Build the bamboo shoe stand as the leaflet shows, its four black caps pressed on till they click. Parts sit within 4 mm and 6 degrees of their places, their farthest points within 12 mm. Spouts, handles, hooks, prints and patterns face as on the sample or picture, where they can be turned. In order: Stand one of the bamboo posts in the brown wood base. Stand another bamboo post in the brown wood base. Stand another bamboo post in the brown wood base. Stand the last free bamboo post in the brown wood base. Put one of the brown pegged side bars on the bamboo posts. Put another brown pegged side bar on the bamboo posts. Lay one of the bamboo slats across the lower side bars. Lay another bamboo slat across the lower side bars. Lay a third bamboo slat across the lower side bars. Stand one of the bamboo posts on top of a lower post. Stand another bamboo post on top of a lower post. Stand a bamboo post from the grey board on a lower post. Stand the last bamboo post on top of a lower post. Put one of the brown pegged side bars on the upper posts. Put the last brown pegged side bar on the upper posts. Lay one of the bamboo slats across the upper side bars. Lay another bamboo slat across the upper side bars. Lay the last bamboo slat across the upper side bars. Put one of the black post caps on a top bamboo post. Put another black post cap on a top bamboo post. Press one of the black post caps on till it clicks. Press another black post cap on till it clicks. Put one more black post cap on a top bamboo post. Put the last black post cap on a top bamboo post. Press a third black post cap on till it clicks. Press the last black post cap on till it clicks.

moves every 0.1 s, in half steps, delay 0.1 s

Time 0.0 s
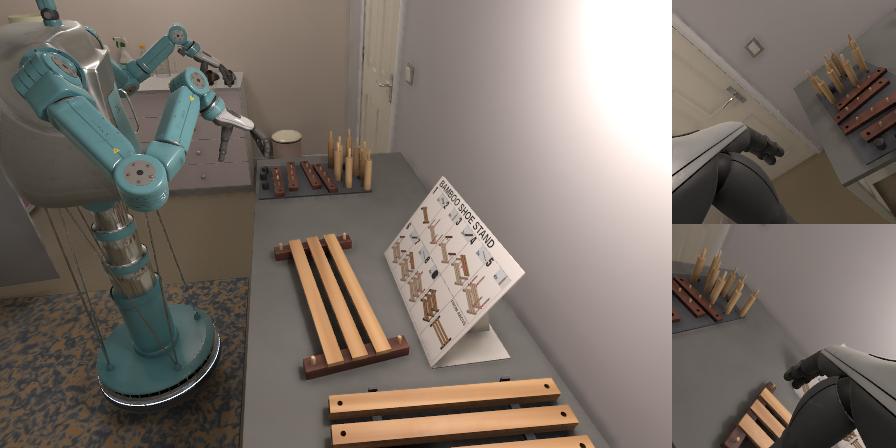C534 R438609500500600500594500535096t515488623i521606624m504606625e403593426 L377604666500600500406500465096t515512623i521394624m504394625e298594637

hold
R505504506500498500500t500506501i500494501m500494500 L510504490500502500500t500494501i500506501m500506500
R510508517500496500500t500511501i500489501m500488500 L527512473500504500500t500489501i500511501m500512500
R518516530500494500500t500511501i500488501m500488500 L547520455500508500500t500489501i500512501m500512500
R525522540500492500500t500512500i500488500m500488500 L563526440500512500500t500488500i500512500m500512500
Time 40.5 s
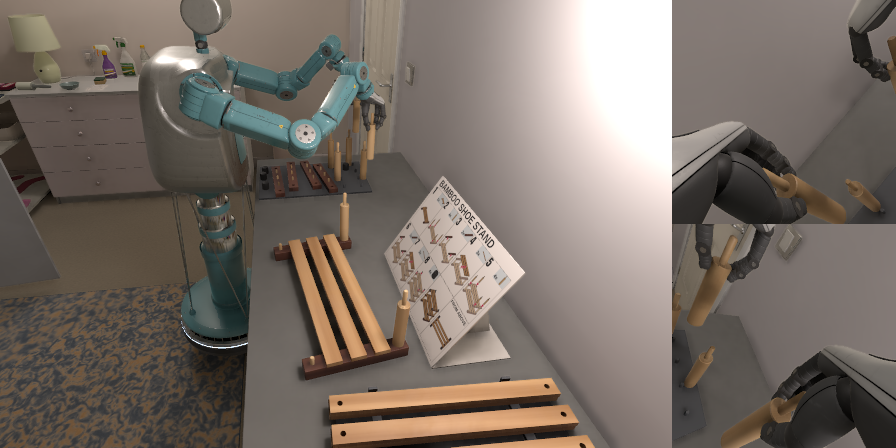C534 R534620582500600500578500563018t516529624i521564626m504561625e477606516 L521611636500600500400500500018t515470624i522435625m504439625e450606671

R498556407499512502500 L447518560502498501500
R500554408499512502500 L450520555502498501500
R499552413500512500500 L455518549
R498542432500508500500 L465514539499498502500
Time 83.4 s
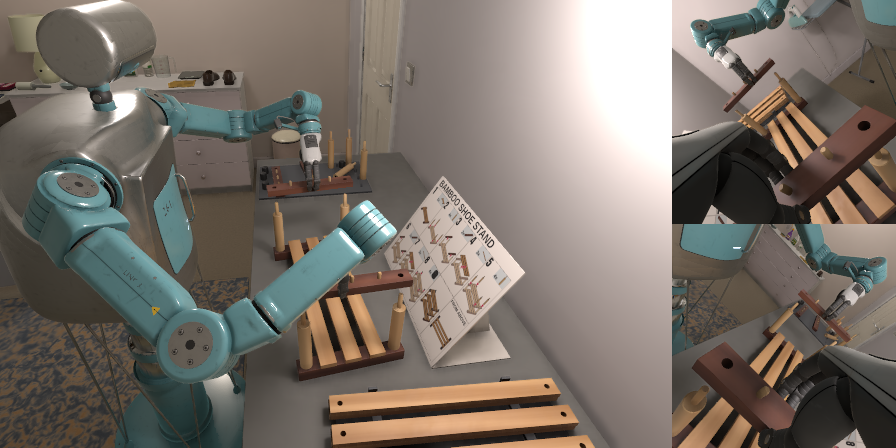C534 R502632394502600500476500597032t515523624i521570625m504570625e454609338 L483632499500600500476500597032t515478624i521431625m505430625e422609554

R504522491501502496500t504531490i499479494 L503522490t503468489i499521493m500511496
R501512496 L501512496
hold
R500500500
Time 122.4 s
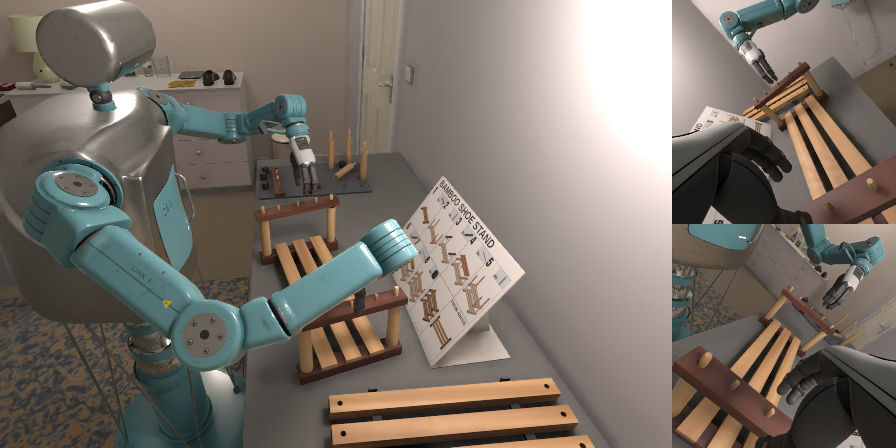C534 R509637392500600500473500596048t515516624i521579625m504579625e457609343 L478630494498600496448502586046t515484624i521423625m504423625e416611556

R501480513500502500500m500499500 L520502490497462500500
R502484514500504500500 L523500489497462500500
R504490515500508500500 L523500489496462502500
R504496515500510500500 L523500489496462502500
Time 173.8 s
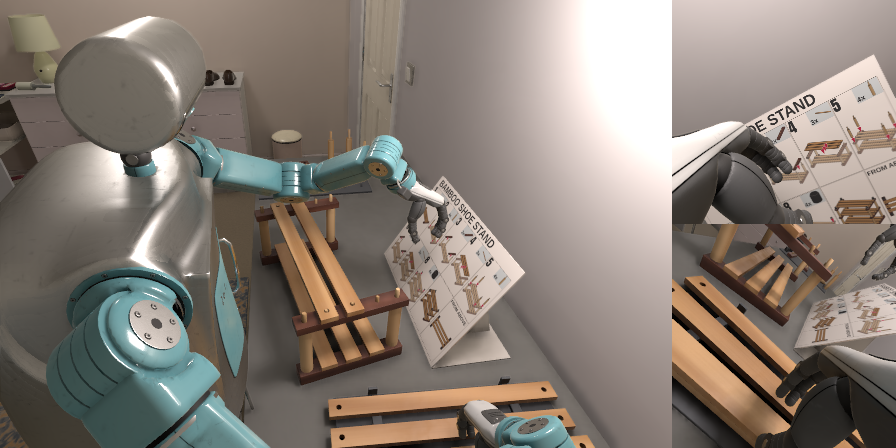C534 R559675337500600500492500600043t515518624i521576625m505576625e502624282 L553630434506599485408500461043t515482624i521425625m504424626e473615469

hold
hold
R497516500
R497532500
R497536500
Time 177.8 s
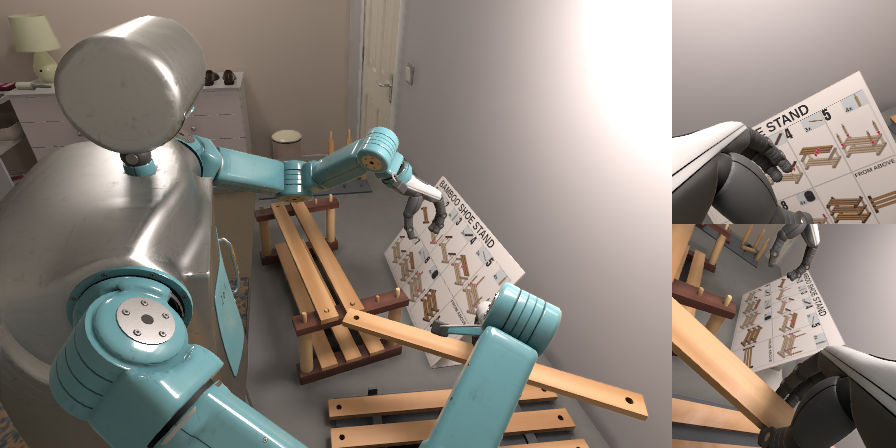C534 R560635356500600500541500591031t516524624i521570625m504570625e508615284 L549623429506599485408500461046t515484624i521423625m504423626e475613467

R502484538500536500500 L489494485
R501486540500536500500 L489496485
R501490540501536498500 L489498485
R501492540501536498500 L491500486
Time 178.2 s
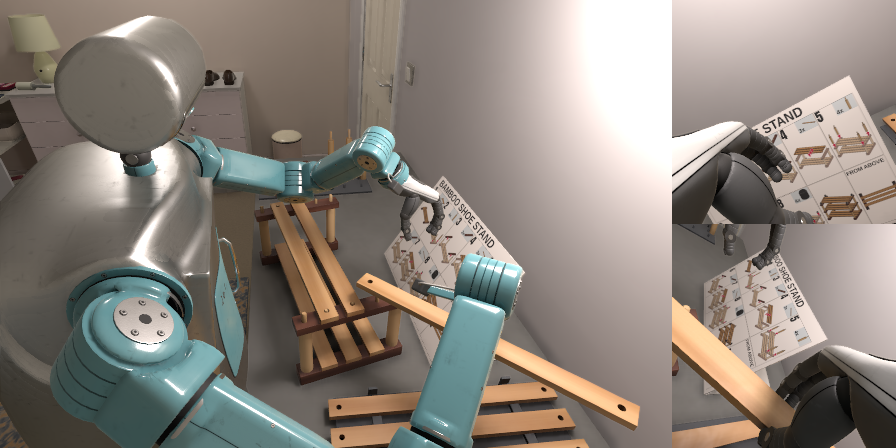C534 R560631364500600500565500576031t516524624i521570625m504570625e511615290 L547622425506599485407500462046t515484624i521423625m504423626e476613466

R501494543500536500500 L492500487
R502496546500536500500 L493500490
R501498543500536500500 L494500491
R502498541500536500500 L496500492
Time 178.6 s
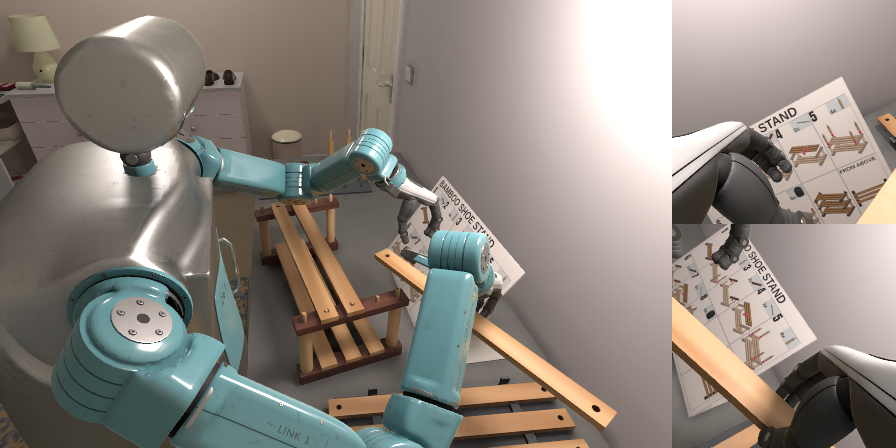C534 R560631374500600500583500556031t516524624i521570625m504570625e513615299 L545622423506599485407500462046t515484624i521423625m504423626e476614465

R501500536500530500500 L495500494
R499500529500522500500 L495500494
R500498517501514498500
R500498507
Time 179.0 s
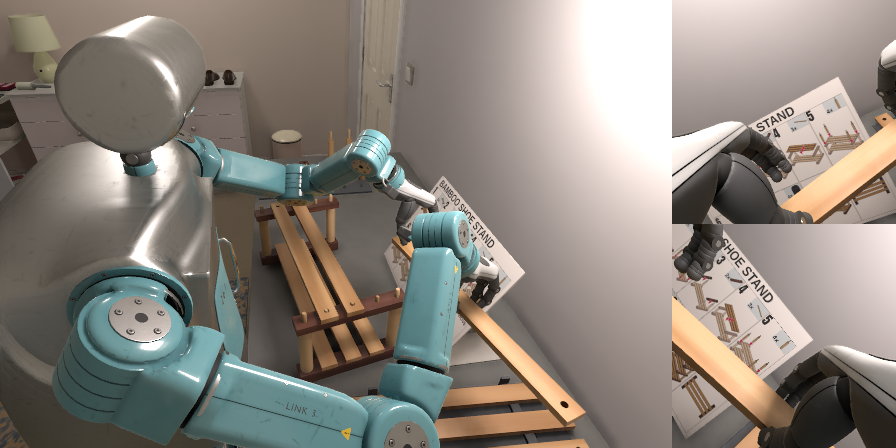C534 R561630381500600500592500539031t516524624i521570625m504570625e514615309 L544622421506599485407500462046t515484624i521423625m504423626e476614464

hold
R500500500500500500500
hold
B499502500
B496509499
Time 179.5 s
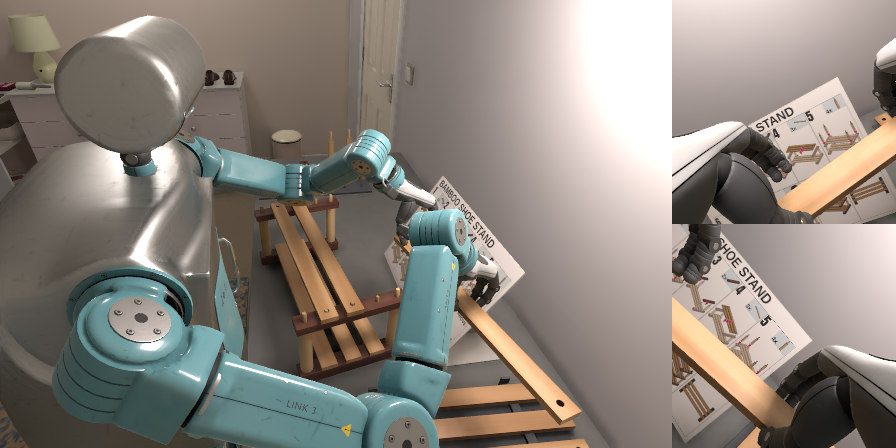C534 R561630381500600501593499537031t516524624i521570625m504570625e514615310 L544622421506599485407500462046t515484624i521423625m504423626e476614464

B492518498
B487527498
B483536497
B480543496
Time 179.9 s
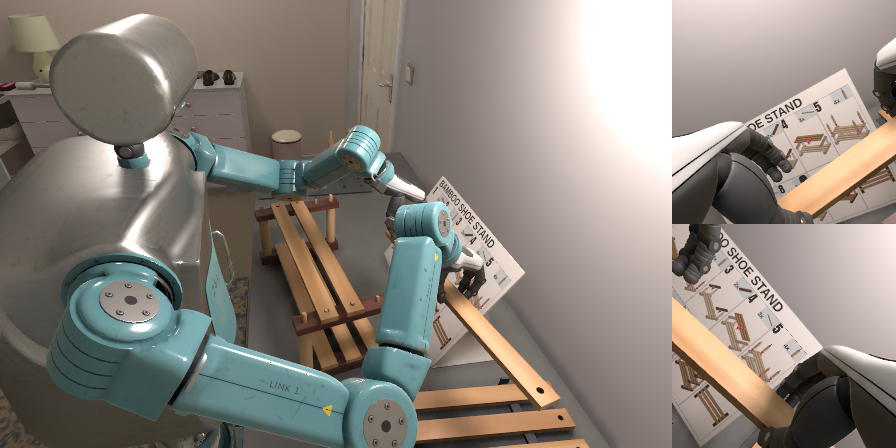C534 R555631388500600501593499537031t516524624i521570625m504570625e509615316 L538622428506599485407500463046t515484624i521423625m504423626e472614470

B478549496
B476554495
B474557495
B473559495
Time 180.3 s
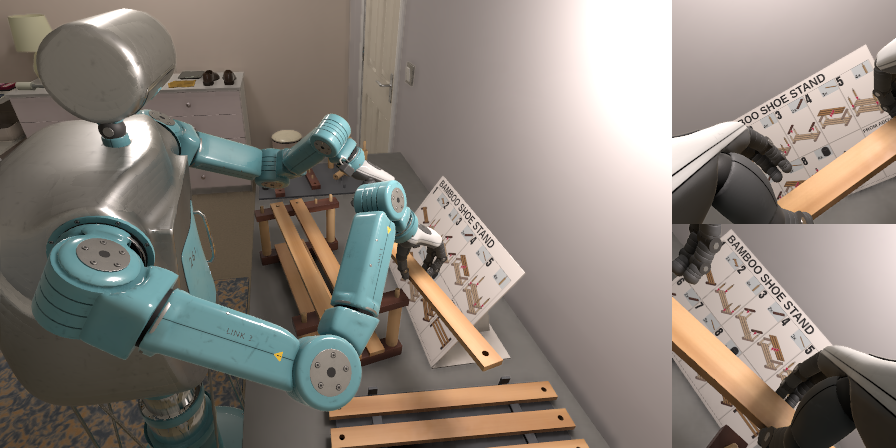C534 R540631406500600501593499535031t516524624i521570625m504570625e494615333 L524622446506599484407500464046t515484624i521423625m504423626e459614488

B472560495
B473559494
Rt504527491 B474557495
B476553495
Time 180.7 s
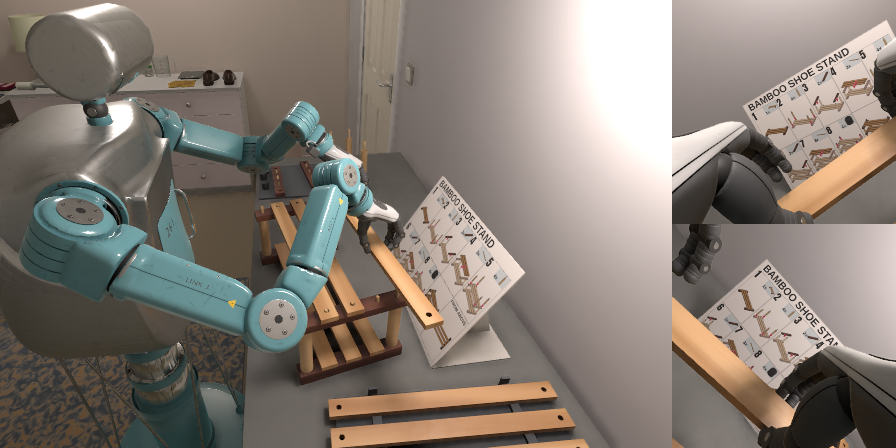C534 R522630427501600500594499534031t516524624i521570625m504570625e475615355 L507622468505599484406500465046t515484624i521423625m504423626e443614510

B478548496
B481542496
B484534497
B488526498
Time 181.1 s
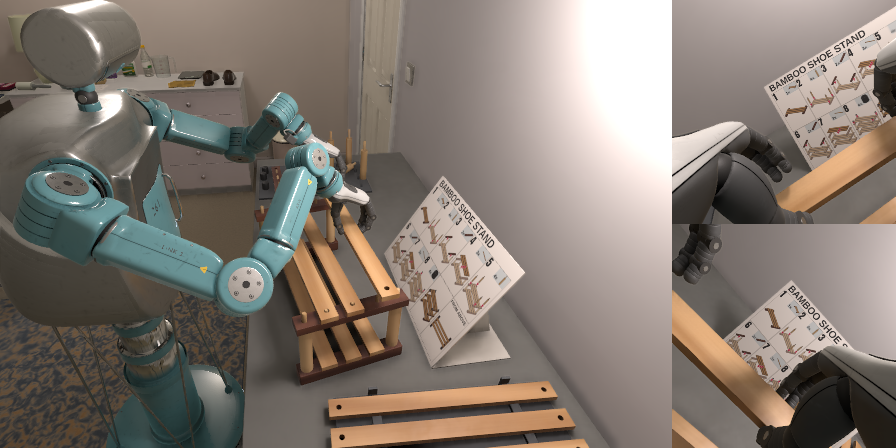C534 R509630444501600500594499533031t518524624i521570625m504570625e460615373 L494622485505599484406500467046t515484624i521423625m504423626e430614529

B492517499
Rt501527491m500491497 B496508499
hold
hold
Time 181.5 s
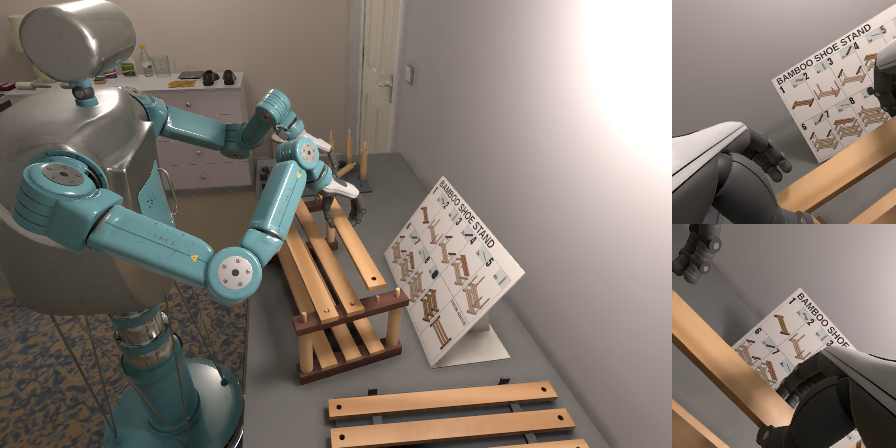C534 R504630449501600500595499532031t517524624i521570625m504570625e455615381 L490622490505599484406500467046t515484624i521423625m504423626e425614536

hold
hold
hold
hold
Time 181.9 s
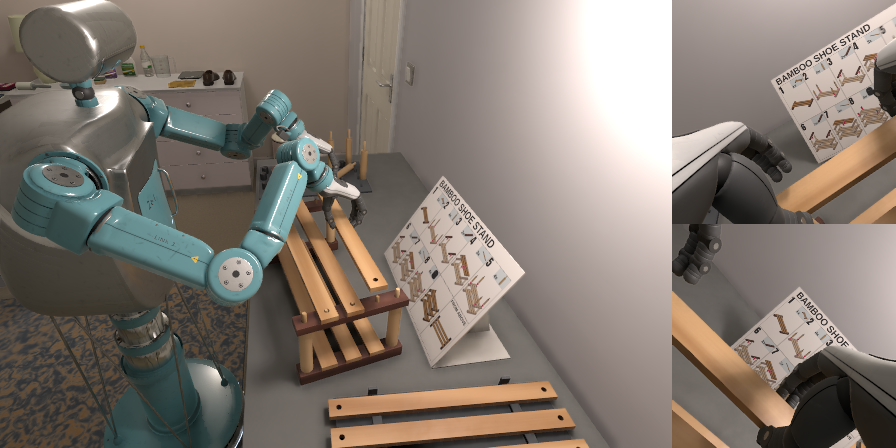C534 R505630448501600501595499532031t517524624i521570625m504570625e455615380 L490622489505599484406500467046t515484624i521423625m504423626e425614536

R500506500500498500500 L502506501
R499512502500496500500 L503516502500502500500
R498518503499494502500t500527491 L502530501
R499522504499494502500 L497542500498500499500
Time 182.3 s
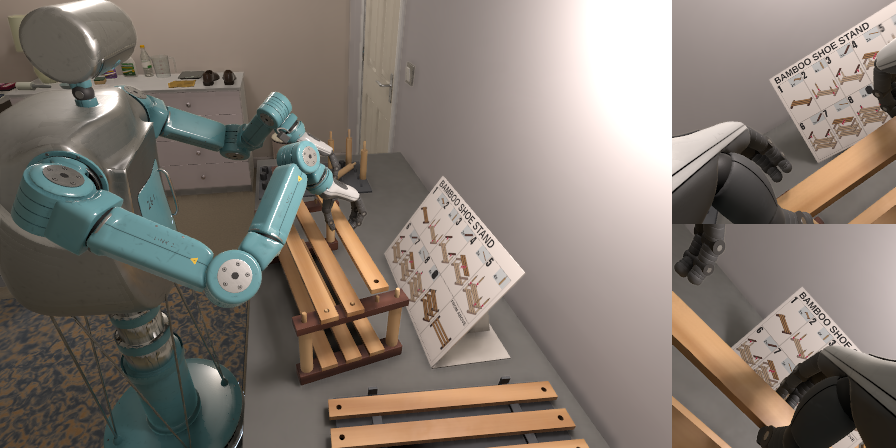C534 R505632449500600500594500534031t517524624i521570625m504570625e454616380 L491624490505599484405500468046t515484624i521423625m504423626e424615536

R500522503500496500500 L497550500498498499500
R499520502 L499550502
R499516502500498500500 L499548502
R500512500 L500542500
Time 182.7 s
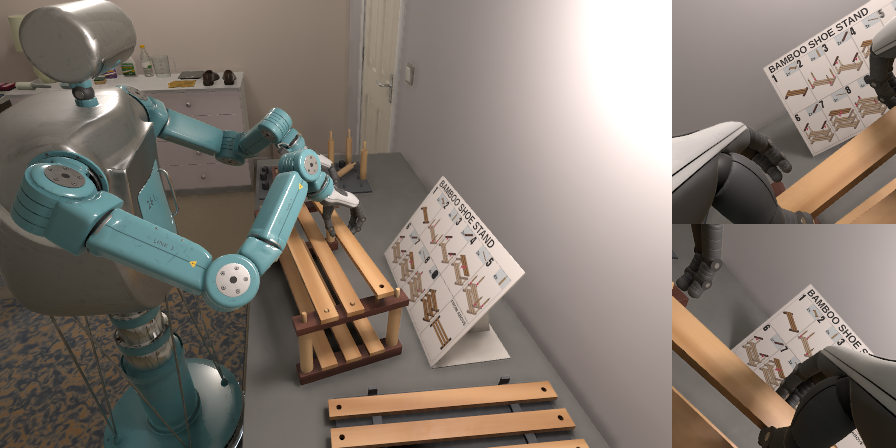C534 R504637449500600500593500537031t516524624i521570625m504570625e453618379 L491635490506598484406500467046t515484624i521423625m504423626e420620537

R500506500 L500524500
L500508500
hold
hold
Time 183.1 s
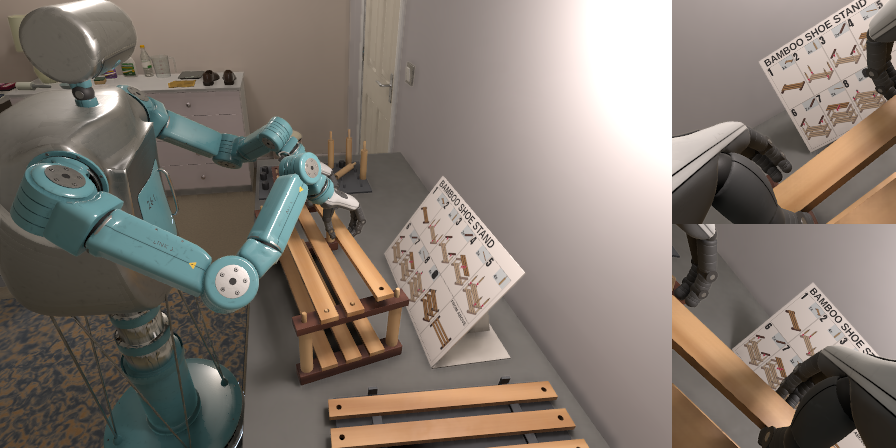C534 R505638449500600500593500537031t516524624i521570625m504570625e453619379 L491639490506598484406500467047t515484624i521423625m504423626e418623537

Lt500496500i500502500m500503500
Lt500494500i500505500m500506500
hold
Lt500501500i500505500m500506500
Lt500502500i500504500m500506500
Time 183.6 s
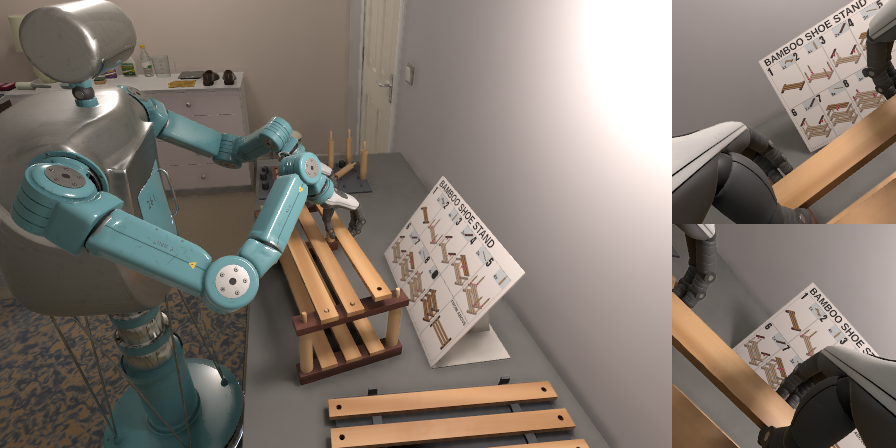C534 R505638449500600500593500537031t516524624i521570625m504570625e453619379 L491639490506598484406500467038t515480625i521427625m504428626e418623537

Li500504500m500506500
Li500504500m500506500
Li500504500m500503500
Li500504500m500500499
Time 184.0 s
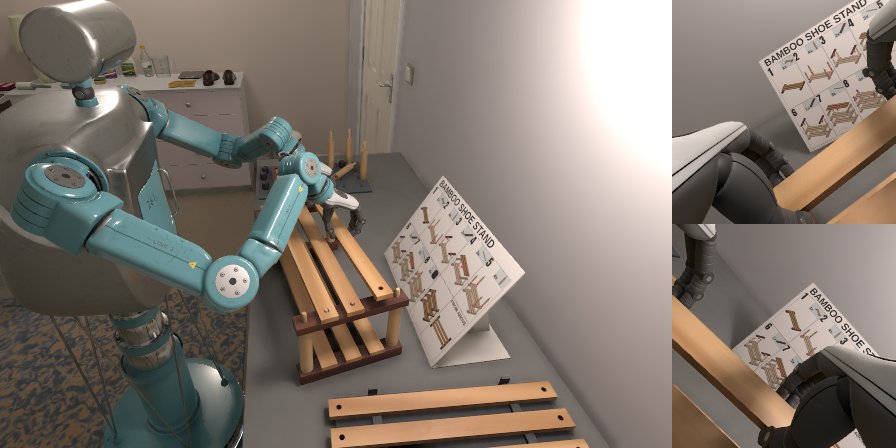C534 R504638449500600500593500537031t516524624i521570625m504570625e453619379 L491639490506598484406500467036t515484625i521432625m504434626e418623537

Li500504500
Li500502500
Lt501487498i500505498m501505499
Lt502477495i499511496m501508498
Lt503469492i499517494m501511497
Lt502471492
Lm500511496
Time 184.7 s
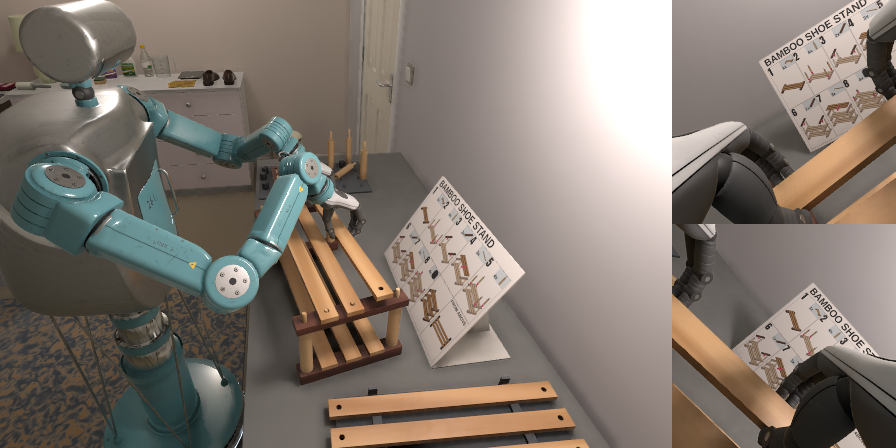C534 R505638449500600500593500537031t516524624i521570625m504570625e453619379 L491639490506598484406500467031t515481624i521435625m504435625e418623537

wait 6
R500502500t502529490i499479493m500489496 L500502500t503469491i500519493m500512495
R500506500500502500500 L503506502499502502500
R499510502501504498500 L505508504500504503500t503468490
R499510502t502530490 L503508502
R500510500 L500510500
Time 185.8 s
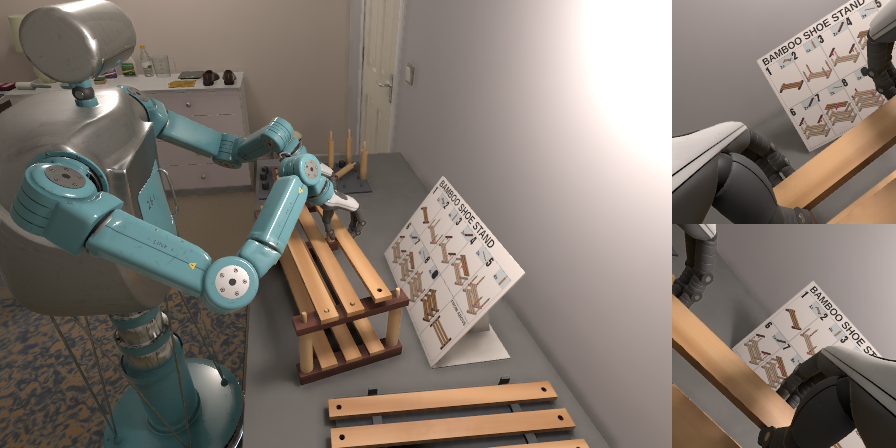C534 R504640449500600500593500536031t516524624i520570625m503570625e452619379 L491640490504599484405499469031t515481624i522435625m504435625e418623538

R500508500 L500510500
R500510500 L500510500
R500510500 L500510500
R500512500 L500510500
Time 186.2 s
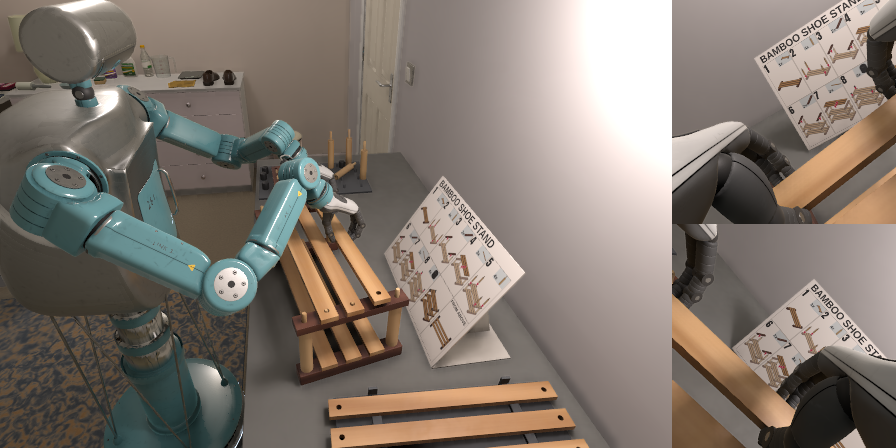C534 R504641450500600501593499535031t516524624i520570625m503570625e452620379 L491642490504599484405499469031t515481624i522435625m504435625e417623538

R500512500 L500510500
R498510499 L498510499
R498510499 L498508499
R500510500 L500506500
